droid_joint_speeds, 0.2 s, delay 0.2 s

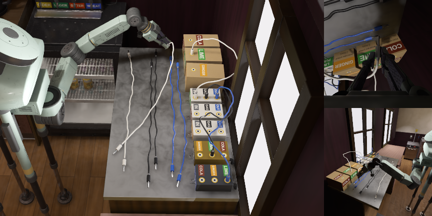R joints -86 94 61 78 95 78 -158, 747 462 140, 65 13 -75, 14 95 28, 15. Torso joints 608. Base. Camera 693 -1164 1433, 2 67 -74, 100 0 3

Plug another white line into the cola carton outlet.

[0.31, -0.04, -0.22, -0.74, -0.20, -0.26, 0.15, 1.00, 0.000, 0.000, 0.000, 0.00]
